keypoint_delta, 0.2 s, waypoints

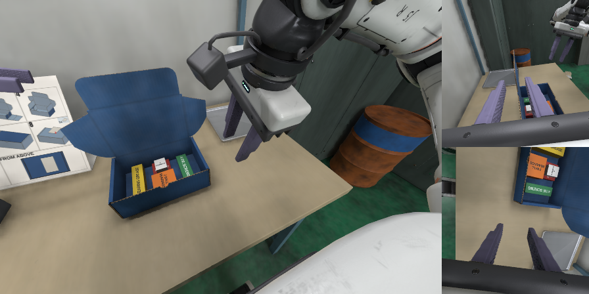R 31 216 249, -14 94 31, -40 -34 85, 50. L -378 104 299, 88 24 41, 43 0 -90, 40. Base. Head -25 42. Camera 419, 0 67 74, 100 0 0

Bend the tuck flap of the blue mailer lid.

R500500500 L515504507493500514506500487 B500500500 E501500
